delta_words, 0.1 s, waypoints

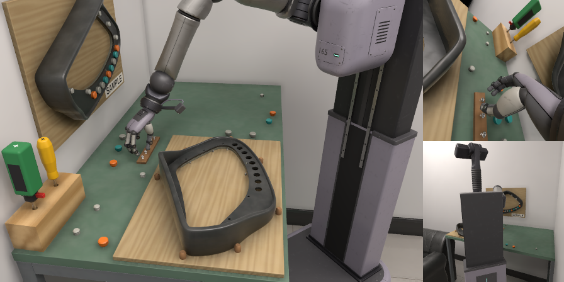R -209 542 923, 0 100 0, -75 0 -66, 27, tips 12 20 104, 20 59 105, 6 59 105, -8 34 55. Base. Camera 583, -1 49 87, 100 1 0

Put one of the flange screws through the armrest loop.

R down 13 near 1 close 10t500505500i500495500m500495500r500500500 B500500500
